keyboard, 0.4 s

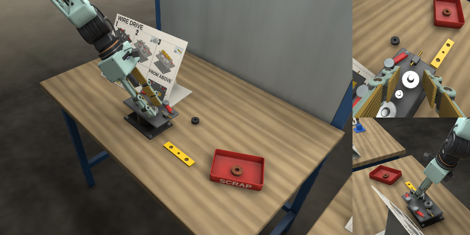R -91 693 837, 52 84 -16, -29 0 -96, 53. Camera 802, 0 67 74, 100 0 0

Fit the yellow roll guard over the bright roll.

> d11 r45 s17 e4
